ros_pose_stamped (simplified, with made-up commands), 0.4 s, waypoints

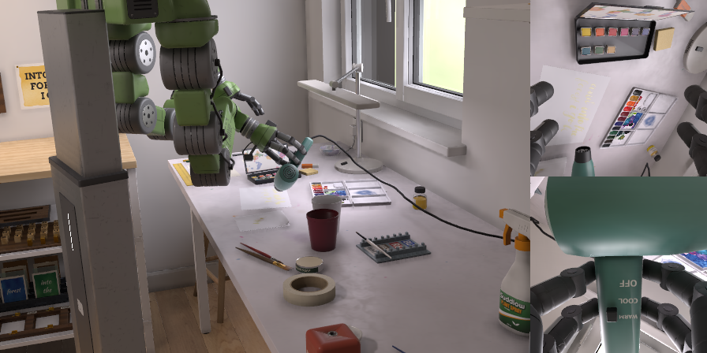R 505 42 153, 63 -55 -55, 27 82 -51, 29, tips 18 -22 146, 18 23 146, -18 23 145, -18 -22 146. L 517 381 208, 43 -27 -86, 89 -3 45, 109, tips 19 63 147, 18 -62 147, -18 -63 146, -18 63 147. Base. Camera -527 -1574 649, 48 84 -27, 86 -51 -5
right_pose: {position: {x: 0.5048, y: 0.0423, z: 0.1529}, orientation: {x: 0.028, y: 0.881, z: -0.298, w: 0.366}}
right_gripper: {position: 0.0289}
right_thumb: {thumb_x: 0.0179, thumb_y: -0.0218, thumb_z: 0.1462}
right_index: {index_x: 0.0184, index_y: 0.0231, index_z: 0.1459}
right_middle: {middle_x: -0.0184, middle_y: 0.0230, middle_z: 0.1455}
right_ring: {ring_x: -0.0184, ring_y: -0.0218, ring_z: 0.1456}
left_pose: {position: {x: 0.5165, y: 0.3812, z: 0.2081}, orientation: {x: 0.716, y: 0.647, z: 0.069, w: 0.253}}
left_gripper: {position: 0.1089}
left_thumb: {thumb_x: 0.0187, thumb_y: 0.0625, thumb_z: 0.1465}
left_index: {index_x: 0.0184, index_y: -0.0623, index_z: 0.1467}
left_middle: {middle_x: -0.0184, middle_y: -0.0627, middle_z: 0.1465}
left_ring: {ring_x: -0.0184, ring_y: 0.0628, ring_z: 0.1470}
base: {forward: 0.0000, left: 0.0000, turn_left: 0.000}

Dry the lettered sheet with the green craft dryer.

right_pose: {position: {x: 0.5087, y: 0.0515, z: 0.1533}, orientation: {x: 0.027, y: 0.882, z: -0.297, w: 0.366}}
right_gripper: {position: 0.0142}
right_thumb: {thumb_x: 0.0174, thumb_y: 0.0094, thumb_z: 0.1320}
right_index: {index_x: 0.0194, index_y: -0.0239, index_z: 0.1169}
right_middle: {middle_x: -0.0174, middle_y: -0.0240, middle_z: 0.1145}
right_ring: {ring_x: -0.0174, ring_y: 0.0232, ring_z: 0.1166}
left_pose: {position: {x: 0.5164, y: 0.3812, z: 0.2082}, orientation: {x: 0.716, y: 0.647, z: 0.069, w: 0.253}}
left_gripper: {position: 0.1090}
left_thumb: {thumb_x: 0.0186, thumb_y: 0.0627, thumb_z: 0.1465}
left_index: {index_x: 0.0184, index_y: -0.0627, index_z: 0.1467}
left_middle: {middle_x: -0.0184, middle_y: -0.0626, middle_z: 0.1462}
left_ring: {ring_x: -0.0184, ring_y: 0.0631, ring_z: 0.1469}
base: {forward: -0.0002, left: -0.0002, turn_left: 0.000}
